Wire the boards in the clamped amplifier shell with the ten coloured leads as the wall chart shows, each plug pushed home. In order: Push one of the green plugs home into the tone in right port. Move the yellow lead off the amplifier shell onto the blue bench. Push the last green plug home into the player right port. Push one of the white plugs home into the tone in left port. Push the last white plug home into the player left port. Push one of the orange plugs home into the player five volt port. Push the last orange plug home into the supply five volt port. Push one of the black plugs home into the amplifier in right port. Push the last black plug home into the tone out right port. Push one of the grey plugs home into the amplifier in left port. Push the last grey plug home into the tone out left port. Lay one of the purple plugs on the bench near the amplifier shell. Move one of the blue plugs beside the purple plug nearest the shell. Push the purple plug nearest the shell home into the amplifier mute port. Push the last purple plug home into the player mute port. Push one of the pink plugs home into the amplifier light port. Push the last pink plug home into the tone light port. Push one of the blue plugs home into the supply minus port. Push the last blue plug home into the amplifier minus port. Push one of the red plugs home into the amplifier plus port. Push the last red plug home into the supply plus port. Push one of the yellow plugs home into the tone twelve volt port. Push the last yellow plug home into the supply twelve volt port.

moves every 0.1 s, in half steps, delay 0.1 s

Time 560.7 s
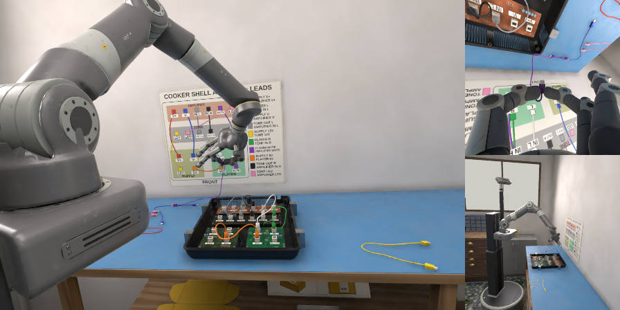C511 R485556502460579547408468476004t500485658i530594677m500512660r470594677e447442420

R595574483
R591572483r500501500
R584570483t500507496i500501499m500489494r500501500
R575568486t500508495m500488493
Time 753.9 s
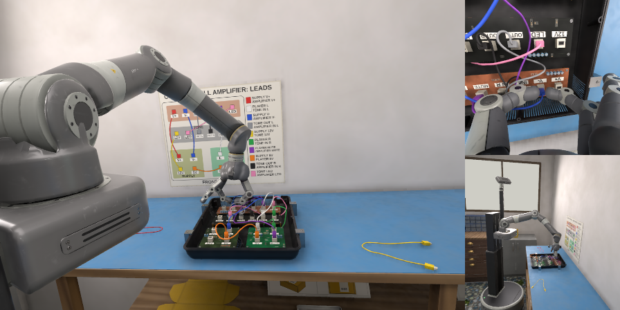C511 R490593492486599500403486520011t500482658i530617663m500516660r470619661e441470435

R501492509502486488500t500498500
hold
hold
hold
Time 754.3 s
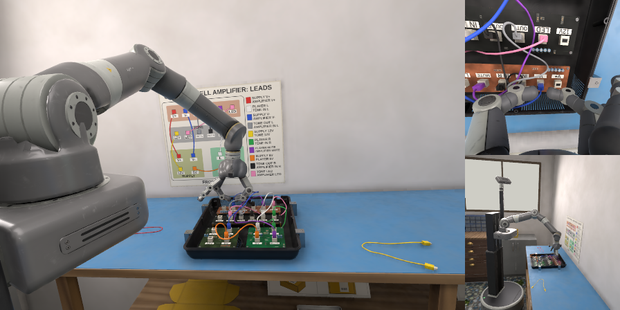C511 R490592494491600501401491513014t500480658i530624657m500517660r470625657e438468435

Rt500504500m500496500
R500500500t500505500m500495500
Rt500505500
Rt500504500m500495500
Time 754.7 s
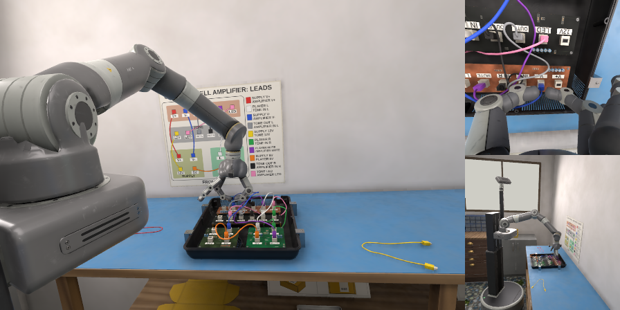C511 R490592494491600501401491513008t500483658i530624657m500514660r470625657e438469435

Rt500504500m500495500
Rm500495500
Rt500504500m500495500
Rt500504500m500495500
Rt500505500m500494500
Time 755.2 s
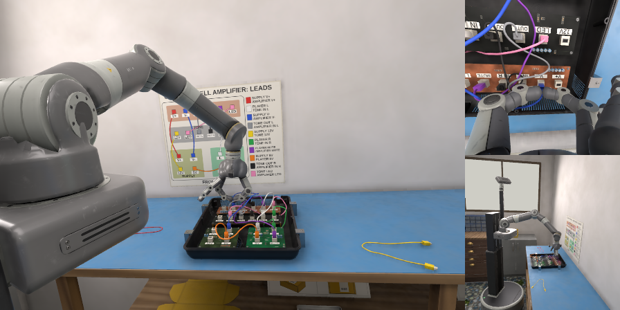C511 R490592494491600501401491513000t500487658i530624657m500509661r470625657e438469435

Rt500500499m500498499
R500502500t500507495i500497503m500488492r500498502
Rt500513491i500495504m500478485r500494505
Rt500518488i500493506m500473480r500491508
R500504500t500517489i500492506r500492507
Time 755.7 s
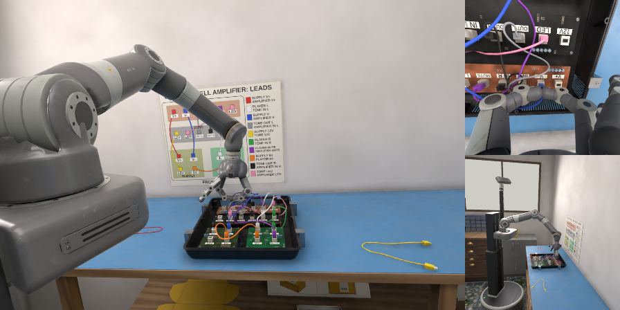C511 R490592494491600500401491513000t500489658i530621660m500507660r470621660e438469435

R500508500i500492506r500492506
R500510500i500492506r500492506
R500512500i500492505r500494504
R500514500i500492505r500498501
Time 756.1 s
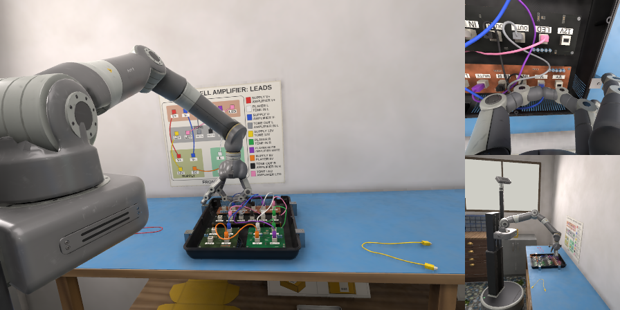C511 R490593494491600501401491513000t500489657i530612666m500507660r470609669e438469435

R498516499i500492505
R498516499i500492505r500502499
R499516497i500492504
Ri500491504
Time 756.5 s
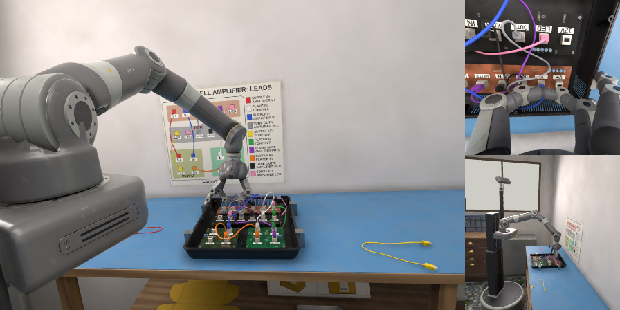C511 R490593494492600501401492513000t500489657i530603672m500507660r470604673e438470436

R498516499i500493503m500474482
hold
hold
R498506499t500515490
